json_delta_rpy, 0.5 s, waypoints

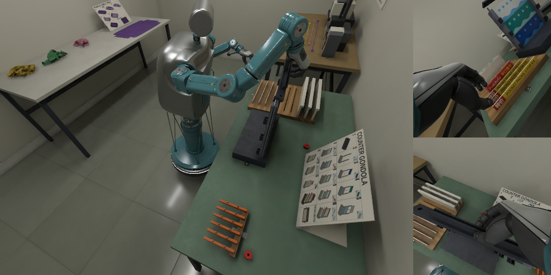R 575 -207 1180, -29 48 -83, 90 -16 -41, 11, tips 15 34 124, 24 58 125, 6 63 125. L 393 396 881, 43 -25 -87, -75 43 -50, 30, tips 15 -25 125, 23 -70 125, 6 -70 125. Base. Camera 440 -1015 1600, -20 64 -74, 97 25 -5

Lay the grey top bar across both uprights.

{"right": {"position": {"x": 0.8, "y": 1.4, "z": -12.8}, "rotation": {"roll": -2.2, "pitch": -2.2, "yaw": -2.3}, "grip": 0.00, "thumb": {"thumb_x": 2.2, "thumb_y": 15.8, "thumb_z": -5.5}, "index": {"index_x": -2.1, "index_y": -9.5, "index_z": -3.7}, "middle": {"middle_x": -0.9, "middle_y": -8.2, "middle_z": -3.4}}, "left": {"position": {"x": -0.3, "y": 0.2, "z": 0.0}, "grip": 0.32, "thumb": {"thumb_x": -0.1, "thumb_y": 0.8, "thumb_z": -0.1}, "index": {"index_x": 0.0, "index_y": -0.2, "index_z": 0.0}, "middle": {"middle_x": 0.0, "middle_y": -0.2, "middle_z": 0.1}}, "base": {"forward": 0.1, "left": 0.2, "turn_left": 0.0}}
